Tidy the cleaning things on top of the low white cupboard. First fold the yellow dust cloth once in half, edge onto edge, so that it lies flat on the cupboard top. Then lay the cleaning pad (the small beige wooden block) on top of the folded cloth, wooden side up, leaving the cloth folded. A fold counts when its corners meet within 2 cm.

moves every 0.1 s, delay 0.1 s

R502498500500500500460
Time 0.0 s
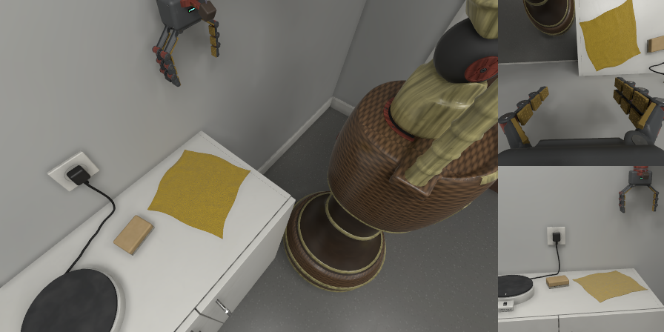C557 R466602391500600500435500424132e559483377

R501503493500499500460
R499510482500498500460
R497519470500496500500
R494524462500494500460
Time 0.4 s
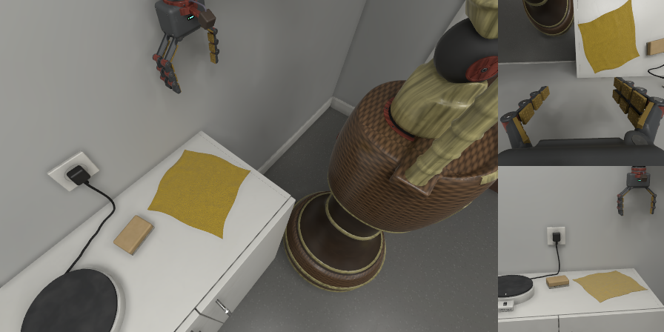C557 R466605386500600500437500423127e558483375

R494527457500494501460
R495528456500494501460
R496527456499494501460
R495527456499493500460
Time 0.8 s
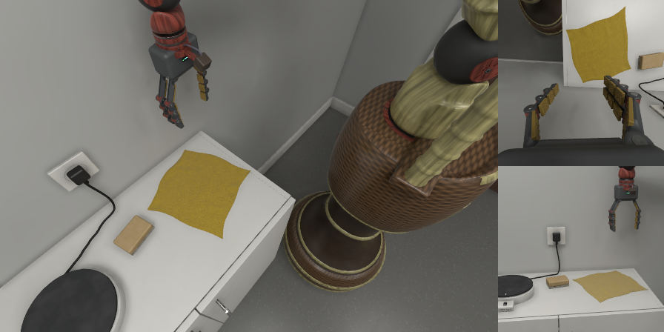C557 R463617368500600501444501417092e551488369

R495528456499494500460
R494529455499494501460
R494528455499494501460
R494527455500493501468
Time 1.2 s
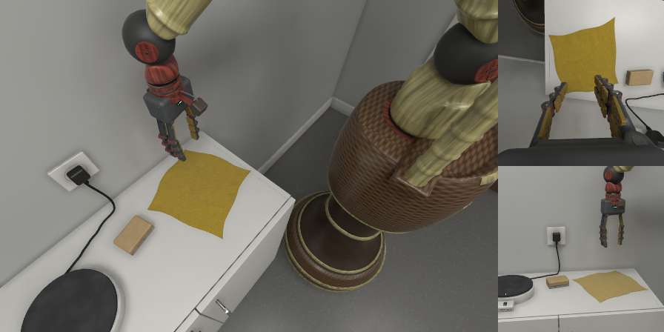C557 R460630349500600500451500413055e544495360

R495527456500494501500
R495528456499494501500
R494528457499494500500
R494529458499493500500
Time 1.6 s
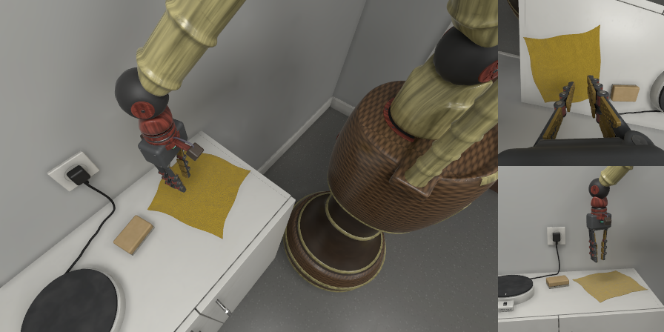C557 R457642330500600501460501409028e537504350

R496532466499495501500
R498535478499497501500
R500533490
R501527498
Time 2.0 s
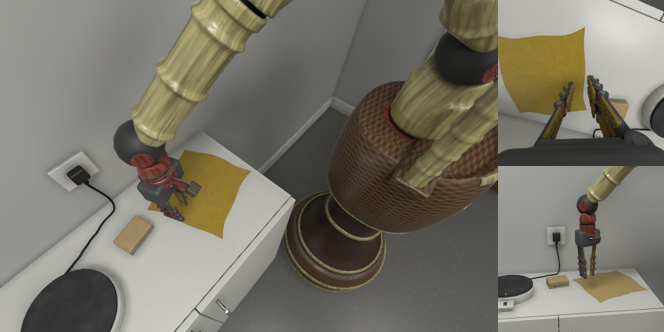C557 R455657317501600501465501406028e530515341

R501516501
R501505501
R501499500
hold
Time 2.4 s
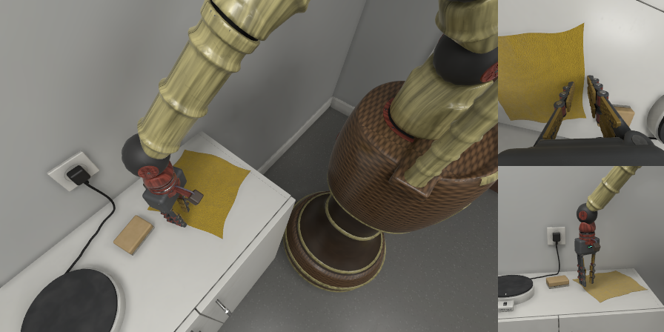C557 R455663317500600500465500406028e527521340

hold
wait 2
R502496501
hold
hold
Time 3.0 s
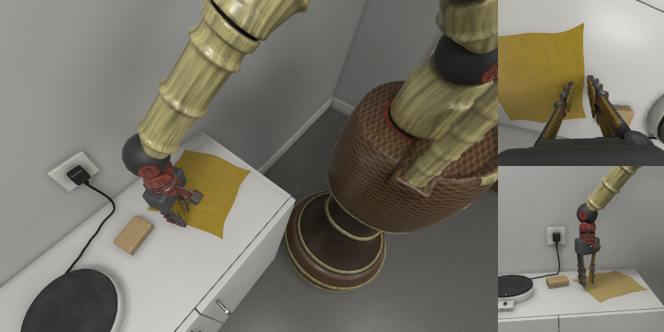C557 R455663317500600500465500406028e528520340

R502498500
hold
R502499500
R502505499
R502511497500501500500
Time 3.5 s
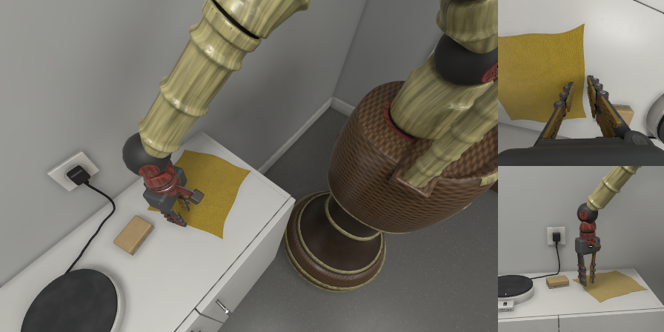C557 R455663317500600500465500406028e528520340

R501513497
R501511498
R502509500
R502505500
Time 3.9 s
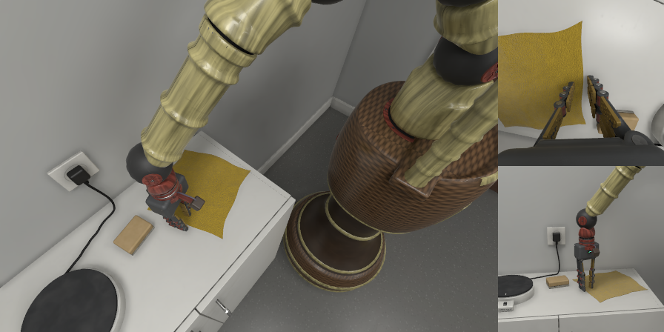C557 R455669316501600500465500406028e526524339

R501502500
R501502500
hold
hold
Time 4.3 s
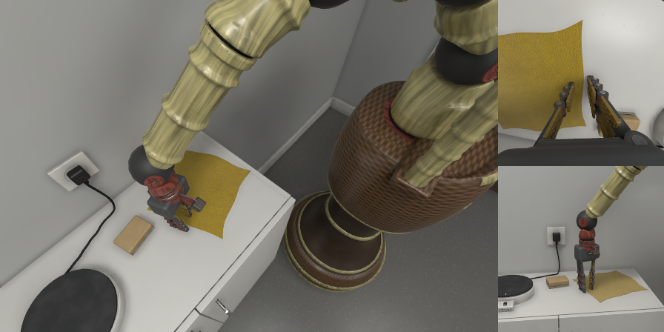C557 R455670316500600500464500407028e525525339

R501501500
R502501500500500500472
hold
hold
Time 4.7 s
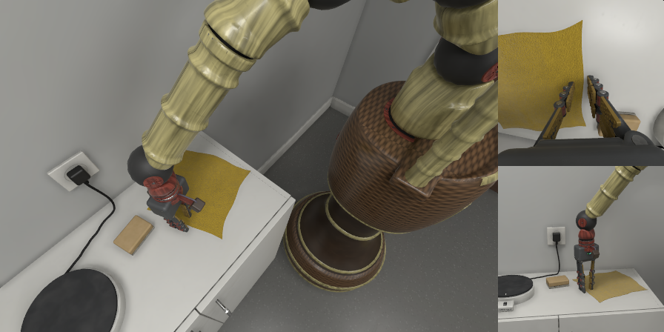C557 R455670316501600501464501407028e525526339

hold
hold
hold
hold
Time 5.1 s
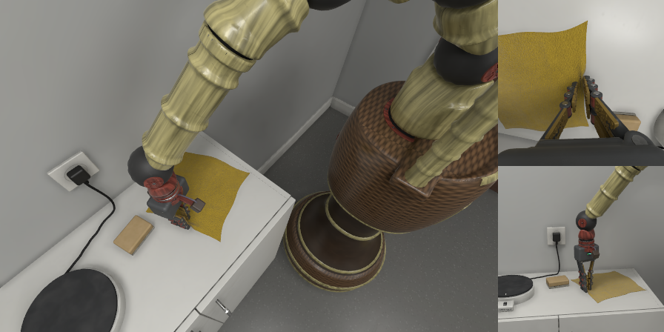C557 R455670316501600501464501407008e525526339

hold
R501500500
hold
R502501500
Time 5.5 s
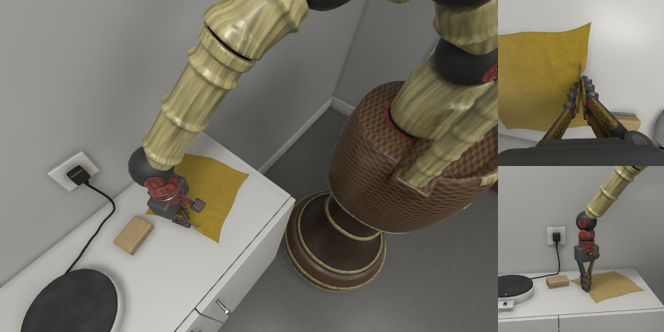C557 R455671316500600500464501407002e525526339

hold
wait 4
R503494504495500502500
R505487509490500504500
R508482516485500506500
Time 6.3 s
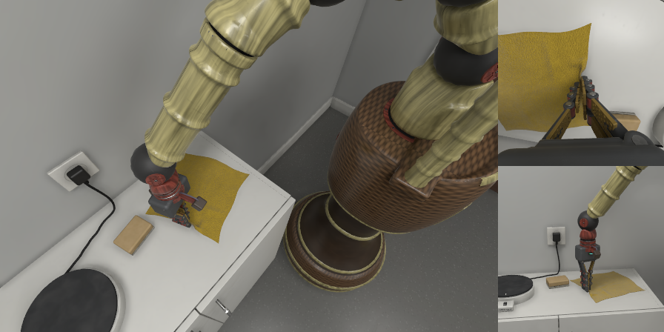C557 R455670317499600496465496407002e526525340

R511483520483500506500
R512488524483500506500
R511493526485500505500
R512496530490500504500
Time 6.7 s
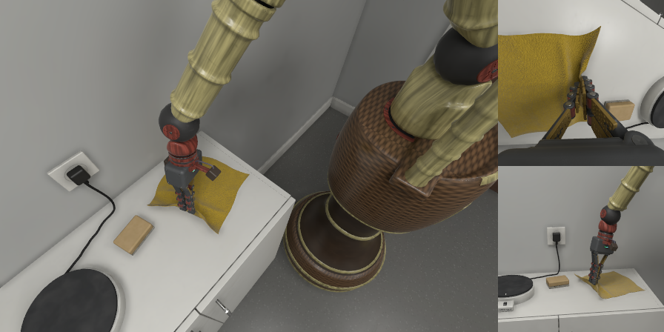C557 R459664326490596474466472410002e531516353

R514498533
R516498535
R517499536499500500500
R516500536496500501500
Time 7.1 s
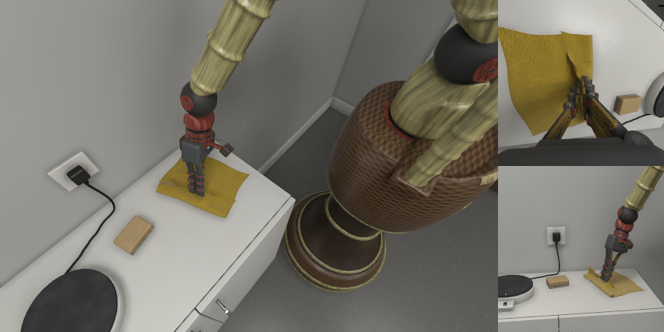C557 R465664340487594467467465412002e535514364

R516501535493500502500
R514501531489500504500
R512502526485500506500
R511502522484500506500
